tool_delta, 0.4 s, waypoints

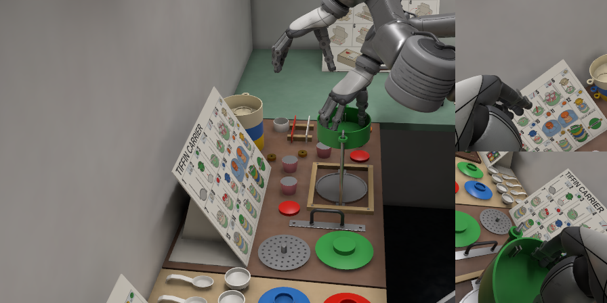R 258 751 1291, 0 100 0, -88 0 -47, 91, tips 11 5 137, 25 112 135, 6 112 136, -11 113 131. L 143 554 1253, 0 100 0, 98 0 -20, 104, tips 9 10 133, 25 -112 135, 6 -113 135, -11 -113 131. Base. Camera 950, -4 53 85, 100 7 0

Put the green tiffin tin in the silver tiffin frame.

R499500573500500500513t494455480i500499500m504528490r493511496 L500500500 B500500500
